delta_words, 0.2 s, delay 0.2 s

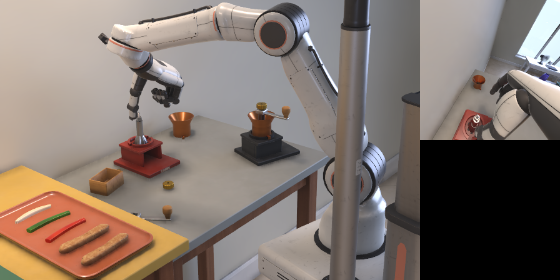R -184 697 1839, -20 95 24, 74 -1 68, 67, tips 22 5 177, 22 125 178, 9 62 105, -14 57 94, -30 55 85. Camera 866, -1 40 92, 100 3 0

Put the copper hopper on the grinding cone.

R right 59 up 24 away 73 ccw 12 tipleft 2 close 11t500507500i500492500m500500500r500500500l501500499
